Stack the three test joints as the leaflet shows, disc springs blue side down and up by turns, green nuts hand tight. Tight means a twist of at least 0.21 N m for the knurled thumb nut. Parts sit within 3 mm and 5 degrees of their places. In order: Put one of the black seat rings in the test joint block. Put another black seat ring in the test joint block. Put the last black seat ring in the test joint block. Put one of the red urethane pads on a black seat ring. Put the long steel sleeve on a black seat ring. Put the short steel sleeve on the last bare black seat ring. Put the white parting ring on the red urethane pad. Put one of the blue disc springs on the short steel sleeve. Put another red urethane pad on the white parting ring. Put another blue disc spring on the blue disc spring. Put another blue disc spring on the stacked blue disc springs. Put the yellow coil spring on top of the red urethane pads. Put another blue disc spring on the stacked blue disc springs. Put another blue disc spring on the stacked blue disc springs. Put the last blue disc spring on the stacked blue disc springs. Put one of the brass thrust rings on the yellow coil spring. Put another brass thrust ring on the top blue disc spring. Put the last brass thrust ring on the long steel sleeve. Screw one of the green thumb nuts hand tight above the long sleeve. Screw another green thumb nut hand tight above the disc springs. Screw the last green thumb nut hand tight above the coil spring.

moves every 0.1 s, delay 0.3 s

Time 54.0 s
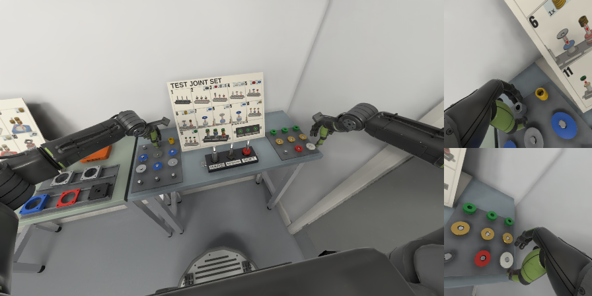C548 R604615364500600500520500598050t515514624i524579625m506580625r490540566l478539559e626554269 L423623368500600500524500403034t515478624i524429625m506429625r490460566l478461559e389564279 E490548

hold
Lt500495500i500505500m500505500
hold
Li500505500m500505500
Lt499496500i500505500m500505500
Lt499496500i500505500m500505500
Lt500496500i500505500m500500499
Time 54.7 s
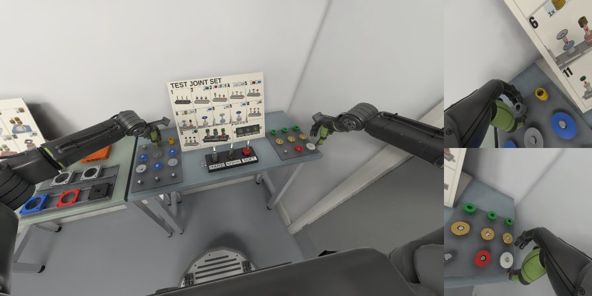C548 R604615364500600500520500598050t515514624i524579625m506580625r490540566l478539559e626554269 L423623368500600500524500403025t516473624i524433625m506433625r490460566l478461559e389564279 E490548

Lt500496500i500506500m500499500
Lt500496500i499501500
Lt500496499i499503499m500504500
Lt501492497i498505498m500506498r500500497l501499498
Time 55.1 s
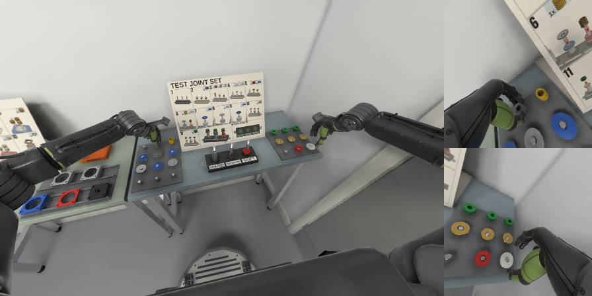C548 R604615364500600500520500598050t515514624i524579625m506580625r490540566l478539559e626554269 L423623368500600500524500403019t515470624i524438626m506434625r490460566l478461559e389564279 E490548

Lt502489496i499508497m500508497
Lt501492497i499506498m500505498r500500497l501499497
L500493498t501492498r500500497
L500482498r500500497l500500498
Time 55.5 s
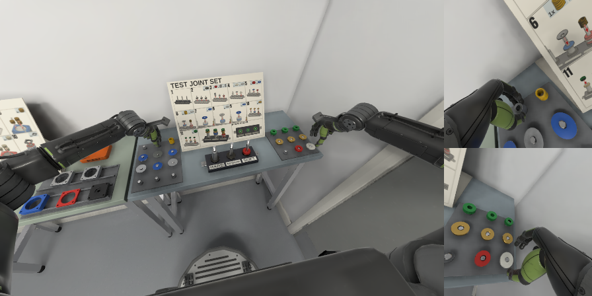C548 R604615364500600500520500598050t515514624i524579625m506580625r490540566l478539559e626554269 L423623368500600500524500403016t515468624i524439626m506435625r490460564l479460558e389564279 E490548

L501467498r500500497l500500498
L502455497
L512455490500502500500r500499497l500499498
L526465480500504500500e498482500
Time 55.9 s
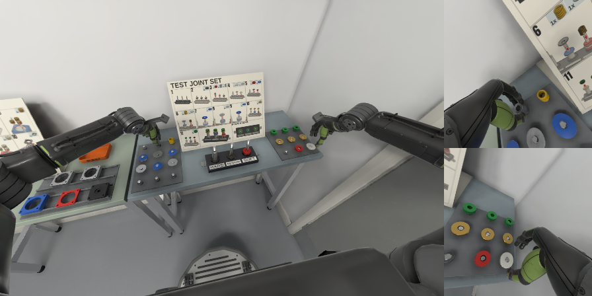C548 R604615364500600500520500598050t515514624i524579625m506580625r490540566l478539559e626554269 L424616368500600500524500403016t515469624i524439625m506436625r490460561l479460555e388562279 E490548

L537476472500508500500
L543483468500511500500t502489497m500505498r500499498l500499498
L546489469500513500500t502488497i499506498m499506498
L549491474500514500500t502487496i499507498l500499498
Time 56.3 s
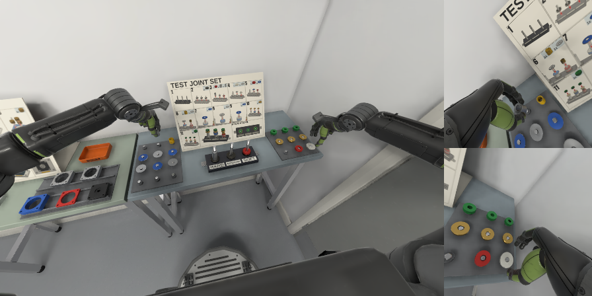C548 R604615364500600500520500598050t515514624i524579625m506580625r490540566l478539559e626554269 L434601361500600501518501402016t515469624i524439625m506436625r490459558l479459553e387554278 E490548

L552492481499514500500r499499499e516494516
L554493488499513500500t501490497i499506498m500505498
L555495494500513500500t501492498i499505499m500504499r499499499
L556495499500514499500i499505498
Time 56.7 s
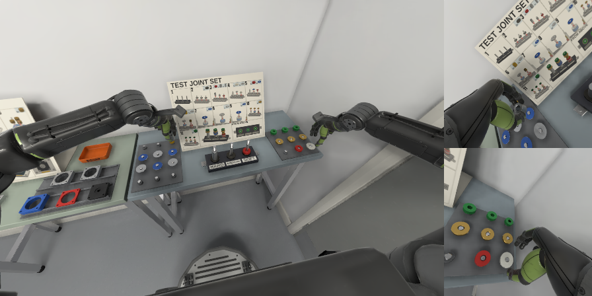C548 R604614364500600500520500598050t515514624i524579625m506580625r490540566l478539559e626554269 L455597350500600501498501400016t515468624i524439625m506436625r490458556l478458551e391553282 E490548

L555496500500514499500
L555496500500513500500r500499500e538497522
R499504499 L556496500500512500500e540495520
R499513499 L556496501500509499500e543497518
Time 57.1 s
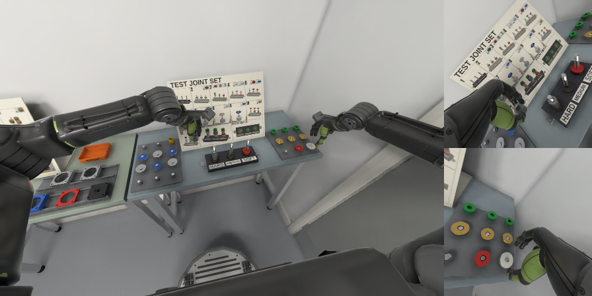C548 R604614364500600500520500598050t515514624i524579625m506580625r490540566l478539559e626554269 L479595349500600500478500403016t515469624i524439625m506436625r490458556l478458551e404552292 E490548

R499520499e499502503 L548502501501506499500t501489497i498506499m500505498e540501514
R499522499 L535511500t501488496i498506498
R499517498 L520514499i498507498m500506497
R499510498 L507511499t501490497i499506498m500505498
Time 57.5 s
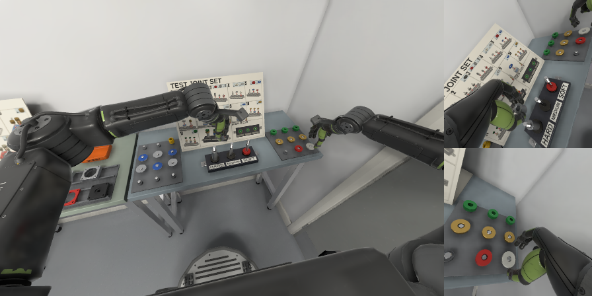C548 R603620364500600500520500598050t515514624i524579625m506580625r490540566l478539559e625555270 L503595350500600500464500407016t515468624i524439625m506436625r490457556l478458551e422551299 E490548

R499503499 L500505499500500500500t501492498i499505498m500504498
hold
R499499499
hold
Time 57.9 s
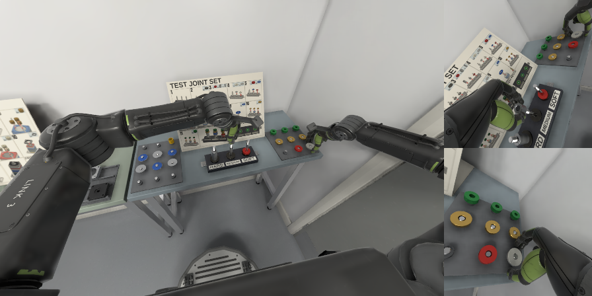C548 R603626364500600500520500598050t515514624i524579625m506580625r490540566l478539559e625556271 L508600350500600500464500407016t515468624i523439625m506436625r490457556l478458551e427554300 E490548

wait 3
R498498499
hold
hold
R499498499
